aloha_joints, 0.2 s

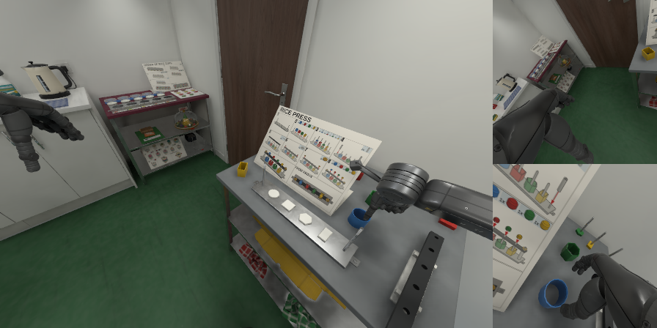R joints 81 82 -80 120 -130 94 -80, 416 -459 76, 0 0 -100, 46 -89 0, 68, tips 15 5 125, 23 88 126, 6 89 125, -10 40 66, -21 39 60. L joints 97 67 -49 103 79 -101 30, 472 369 324, 0 0 -100, -100 0 0, 96, tips 15 12 123, 21 -106 124, 4 -106 125, -13 -107 122, -28 -104 102. Torso joints 226. Base. Head -6 33. Camera 134 -9 525, 78 -8 -62, -10 -100 1
[1.700, 1.162, -0.852, 1.794, 1.371, -1.754, 0.528, 1.00, 0.015, 0.012, 0.123, 0.021, -0.106, 0.124, 0.004, -0.106, 0.125, -0.013, -0.107, 0.122, -0.028, -0.104, 0.102, 1.414, 1.428, -1.390, 2.097, -2.276, 1.644, -1.391, 0.71, 0.015, 0.005, 0.125, 0.023, 0.088, 0.126, 0.006, 0.089, 0.125, -0.010, 0.040, 0.066, -0.021, 0.039, 0.060, 0.226, 0.000, 0.000, 0.000, -0.097, 0.568]

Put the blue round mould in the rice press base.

[1.700, 1.162, -0.852, 1.794, 1.371, -1.754, 0.528, 1.00, 0.015, 0.012, 0.123, 0.021, -0.106, 0.124, 0.004, -0.106, 0.125, -0.013, -0.107, 0.122, -0.028, -0.104, 0.102, 1.410, 1.407, -1.387, 2.120, -2.288, 1.611, -1.443, 0.72, 0.015, 0.005, 0.125, 0.023, 0.089, 0.126, 0.006, 0.089, 0.125, -0.010, 0.041, 0.066, -0.021, 0.039, 0.060, 0.226, 0.000, 0.000, 0.000, -0.097, 0.568]
